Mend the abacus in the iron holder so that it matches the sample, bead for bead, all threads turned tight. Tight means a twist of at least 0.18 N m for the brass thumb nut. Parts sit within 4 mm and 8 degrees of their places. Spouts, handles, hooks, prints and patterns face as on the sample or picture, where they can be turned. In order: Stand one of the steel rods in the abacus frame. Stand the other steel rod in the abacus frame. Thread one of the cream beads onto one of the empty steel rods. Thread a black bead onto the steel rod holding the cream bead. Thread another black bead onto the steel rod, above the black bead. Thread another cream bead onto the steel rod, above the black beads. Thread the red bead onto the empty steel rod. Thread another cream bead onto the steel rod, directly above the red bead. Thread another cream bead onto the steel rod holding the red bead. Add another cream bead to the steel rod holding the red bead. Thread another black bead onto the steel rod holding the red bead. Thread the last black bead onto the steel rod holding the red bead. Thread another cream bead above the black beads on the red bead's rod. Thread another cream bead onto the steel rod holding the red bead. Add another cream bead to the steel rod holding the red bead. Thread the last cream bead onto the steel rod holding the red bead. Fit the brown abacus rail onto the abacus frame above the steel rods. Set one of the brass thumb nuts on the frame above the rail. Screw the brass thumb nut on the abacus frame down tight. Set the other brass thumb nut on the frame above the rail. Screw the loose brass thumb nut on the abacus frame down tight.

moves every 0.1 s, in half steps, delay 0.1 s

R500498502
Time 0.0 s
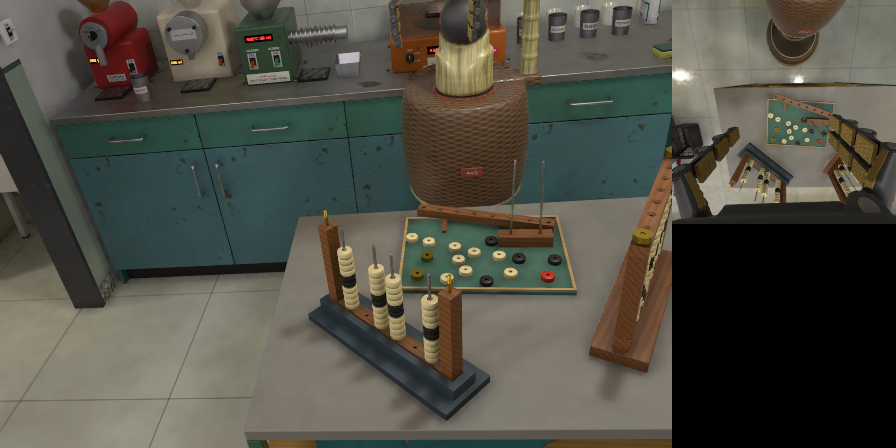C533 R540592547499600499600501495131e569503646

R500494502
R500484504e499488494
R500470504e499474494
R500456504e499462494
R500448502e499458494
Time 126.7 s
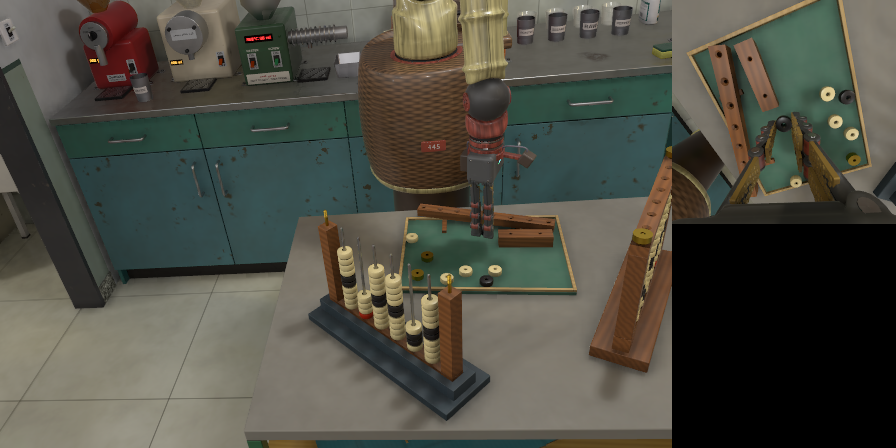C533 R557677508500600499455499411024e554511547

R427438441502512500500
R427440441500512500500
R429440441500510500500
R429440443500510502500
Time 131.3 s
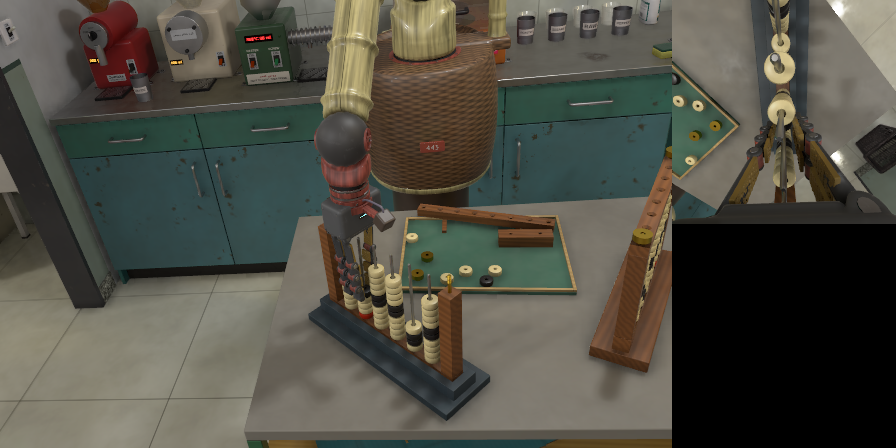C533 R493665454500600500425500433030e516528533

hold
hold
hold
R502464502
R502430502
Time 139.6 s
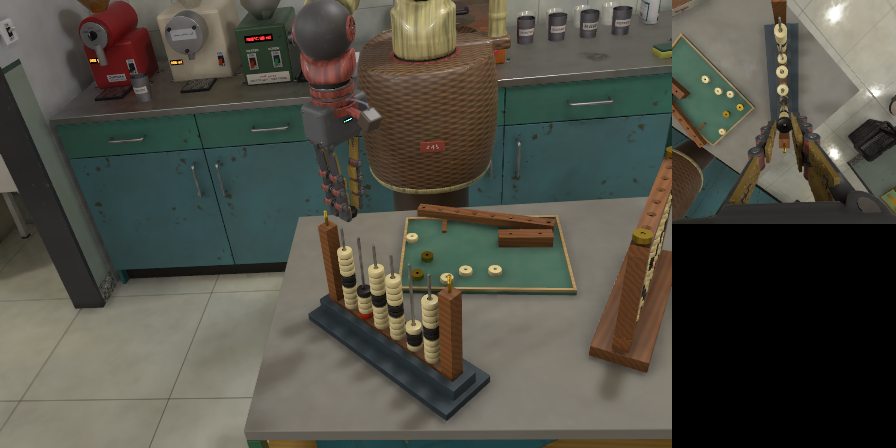C533 R492624455500600500425500433024e519506546

hold
R504496502
hold
hold
hold
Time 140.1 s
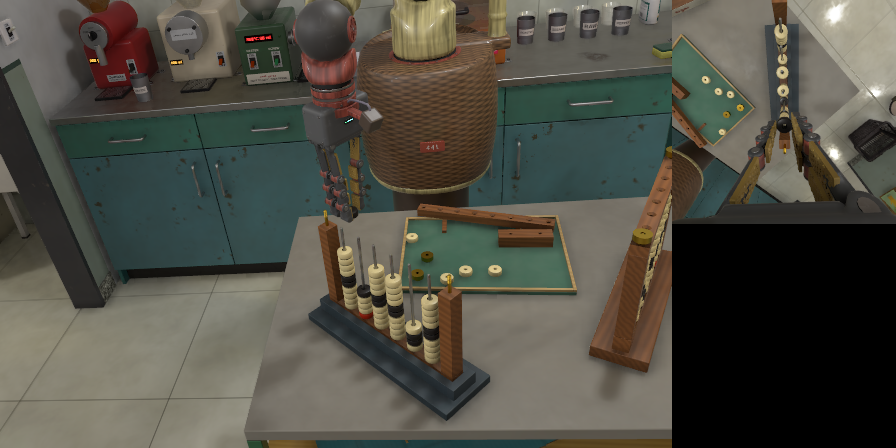C533 R492624455500600500425500433024e519506546

R508518497
R513536489
R513544491
R507532495
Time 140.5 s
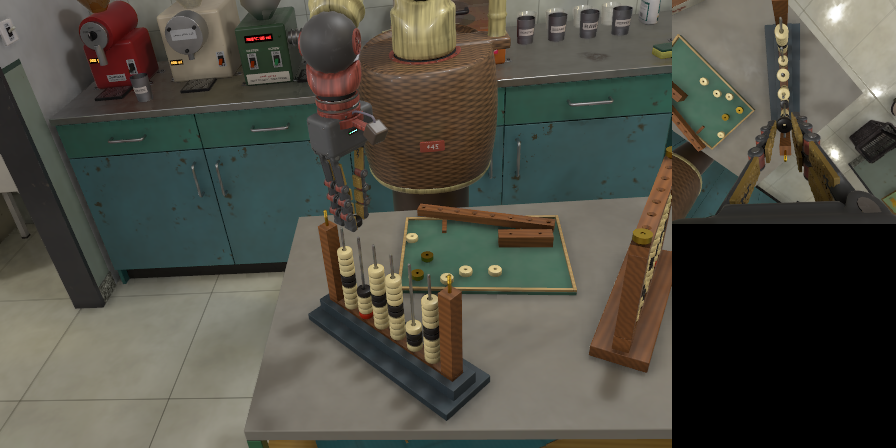C533 R494631453500600500425500433024e519510542

R504524502
R502518504
R501528506
R502542504
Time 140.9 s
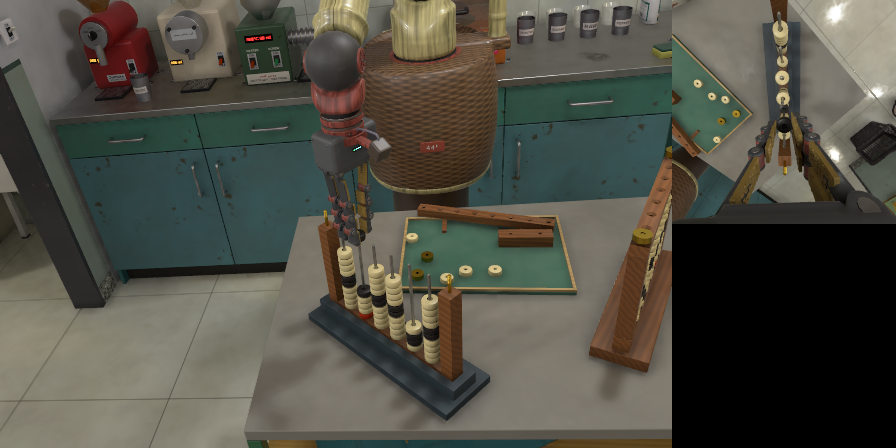C533 R494636453500600500425500433024e519513541

R502562504
R500574502
R499580506
R499574506
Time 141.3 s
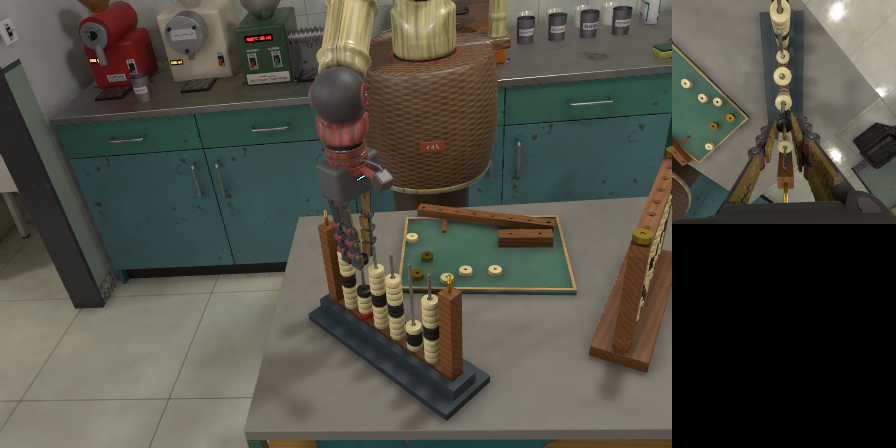C533 R494650453500600500425500433024e518519538

R499556506
R499538506498500500510
R500516502
hold
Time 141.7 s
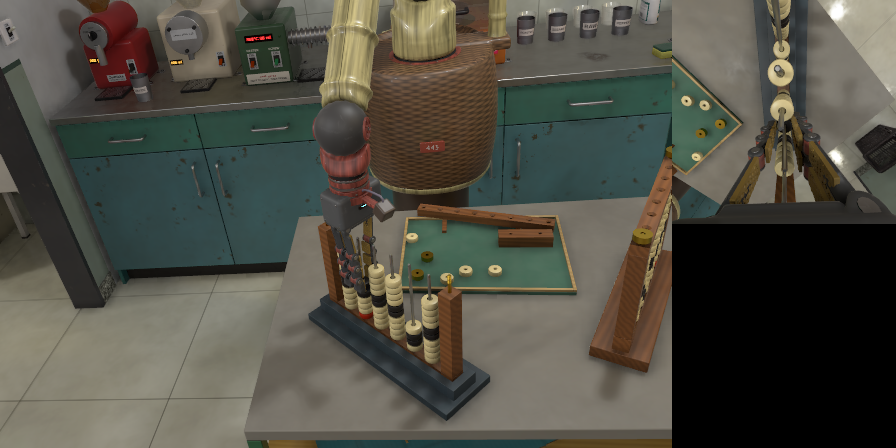C533 R494661454500600500425500433024e517526534

hold
hold
hold
hold
